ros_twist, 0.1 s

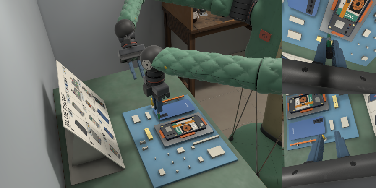R 765 -188 159, 19 68 -71, 96 -26 0, 24. L 807 5 131, 0 1 -100, 12 99 1, 12. Camera 1264 716 829, -39 -70 -60, -83 55 -10

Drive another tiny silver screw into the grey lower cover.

right_twist: {linear: {x: 0.005, y: -0.001, z: -0.004}, angular: {x: 0.00, y: 0.00, z: 0.00}}
right_gripper: {position: 0.024}
left_twist: {linear: {x: 0.067, y: -0.020, z: 0.002}, angular: {x: 0.01, y: -0.03, z: 1.90}}
left_gripper: {position: 0.000}
